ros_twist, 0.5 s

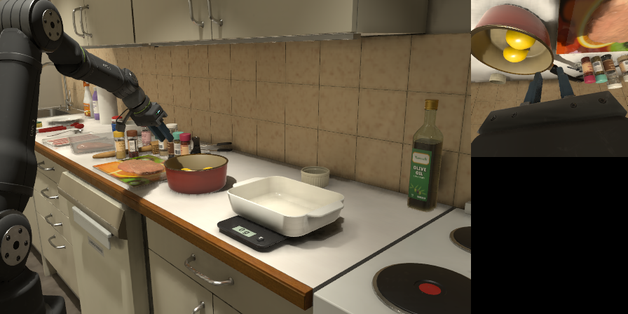R 177 661 155, 41 41 -82, -82 56 -12, 31. Camera 521 -623 430, -9 96 -26, 100 9 -2

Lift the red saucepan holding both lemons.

twist: {linear: {x: -0.007, y: 0.012, z: -0.006}, angular: {x: 0.00, y: -0.02, z: 0.02}}
gripper: {position: 0.031}
